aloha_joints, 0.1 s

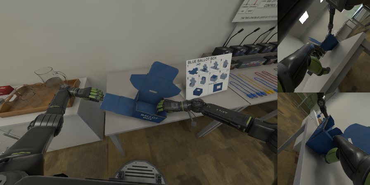R joints 58 55 -86 93 -32 37 73, 452 -117 28, 22 47 -85, -5 88 47, 4, tips 11 38 123, 20 57 125, 4 57 125, -13 57 123, -27 60 109. L joints 47 34 -13 31 111 -114 -118, 494 305 70, 13 -73 -68, 24 68 -69, 56, tips 15 -12 124, 21 -83 125, 4 -82 125, -13 -83 122, -27 -85 109. Torso joints 362. Base. Head 3 46. Camera 103 5 572, 69 4 -72, 6 -100 0
[0.828, 0.599, -0.223, 0.547, 1.934, -1.990, -2.063, 0.58, 0.015, -0.012, 0.124, 0.021, -0.083, 0.125, 0.004, -0.082, 0.125, -0.013, -0.083, 0.122, -0.027, -0.085, 0.109, 1.020, 0.959, -1.498, 1.628, -0.561, 0.641, 1.271, 0.04, 0.011, 0.038, 0.123, 0.020, 0.057, 0.125, 0.004, 0.057, 0.125, -0.013, 0.057, 0.123, -0.027, 0.060, 0.109, 0.362, 0.000, 0.000, 0.000, 0.060, 0.804]

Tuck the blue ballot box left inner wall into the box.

[0.750, 0.567, -0.210, 0.643, 1.931, -1.925, -2.046, 0.58, 0.015, -0.012, 0.124, 0.021, -0.083, 0.125, 0.004, -0.082, 0.125, -0.013, -0.083, 0.122, -0.027, -0.085, 0.109, 1.082, 0.958, -1.560, 1.660, -0.627, 0.592, 1.351, 0.00, 0.013, 0.060, 0.114, 0.020, 0.041, 0.117, 0.004, 0.053, 0.123, -0.012, 0.053, 0.121, -0.027, 0.058, 0.108, 0.362, 0.000, 0.000, 0.000, 0.060, 0.804]
